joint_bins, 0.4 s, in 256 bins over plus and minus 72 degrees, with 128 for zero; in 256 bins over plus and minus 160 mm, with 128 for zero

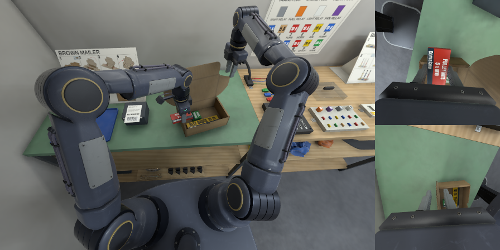R joints 10 43 20 43 -34 96 -98, 601 -313 226, -1 0 -100, -99 -17 1, 31. L joints -31 45 7 84 -23 66 -31, 453 -49 118, 0 1 -100, 99 17 0, 49. Torso joints 510. Base. Head -9 56. Camera 44 -12 652, 55 -9 -83, -16 -99 0

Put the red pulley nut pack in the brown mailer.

128 128 128 128 128 128 128 71 116 150 129 97 129 139 134 100 128 128 128 128 128 128
